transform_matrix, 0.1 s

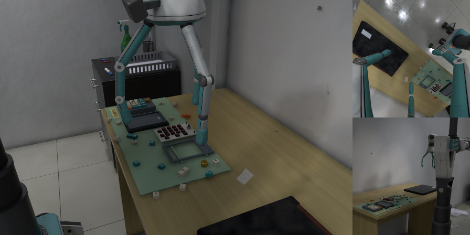R 350 -545 317, 0 0 -100, 0 100 0, 133, tips 0 -72 200, 63 37 200, -63 37 200. Base. Camera 155 -895 528, 43 77 -47, 87 -50 -2
matrix: -1.000 -0.001 -0.003 0.350 -0.001 1.000 0.000 -0.545 0.003 0.000 -1.000 0.317; gripper: 0.133; thumb: 0.000 -0.072 0.200; index: 0.063 0.037 0.200; middle: -0.063 0.037 0.200
base: 0.000 0.000 0.000

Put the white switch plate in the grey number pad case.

matrix: -1.000 -0.001 -0.002 0.350 -0.001 1.000 0.000 -0.545 0.002 0.000 -1.000 0.317; gripper: 0.114; thumb: 0.000 -0.061 0.200; index: 0.054 0.031 0.200; middle: -0.054 0.031 0.200
